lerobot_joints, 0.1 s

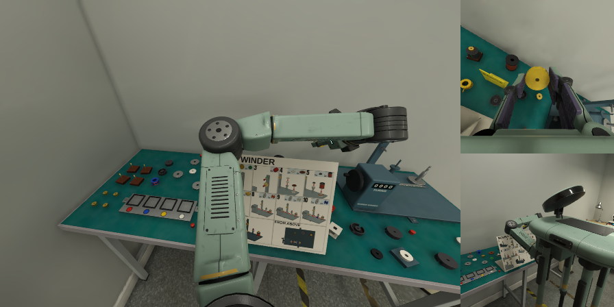R joints -19 111 79 104 119 96 -115, 788 -263 254, 78 7 -62, 36 -86 35, 42. Torso joints 610. Base. Camera 243 12 556, 80 11 -58, 14 -99 0
{"j1.pos": -18.9, "j2.pos": 110.6, "j3.pos": 78.9, "j4.pos": 104.1, "j5.pos": 118.8, "j6.pos": 96.0, "j7.pos": -115.0, "grip.pos": 35, "t1.pos": 610.5, "forward.pos": 0.0, "left.pos": 0.0, "turn_left.pos": 0.0}

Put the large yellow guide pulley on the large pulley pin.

{"j1.pos": -10.1, "j2.pos": 111.6, "j3.pos": 84.7, "j4.pos": 99.8, "j5.pos": 125.9, "j6.pos": 95.4, "j7.pos": -117.5, "grip.pos": 28, "t1.pos": 608.5, "forward.pos": -0.1, "left.pos": 0.0, "turn_left.pos": 0.0}
